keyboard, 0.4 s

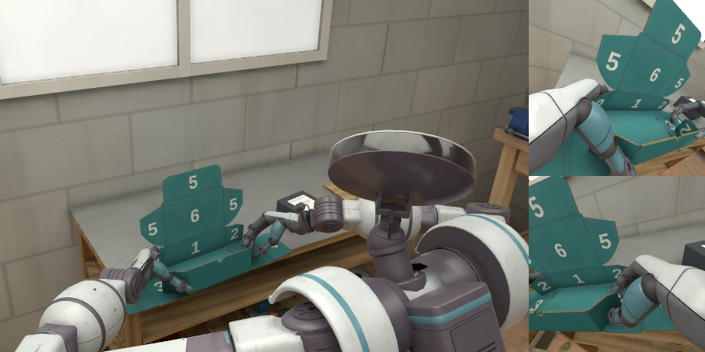R 16 927 1383, -64 70 -31, -45 -1 89, 35, tips 20 30 153, 30 85 154, 6 86 154. L -194 934 1256, 68 57 46, 54 4 -84, 119, tips 21 24 146, 29 -139 147, 6 -132 154. Base. Camera 1784, 2 45 89, 100 -5 0

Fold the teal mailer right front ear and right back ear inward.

R> a4 f1 w6 x2
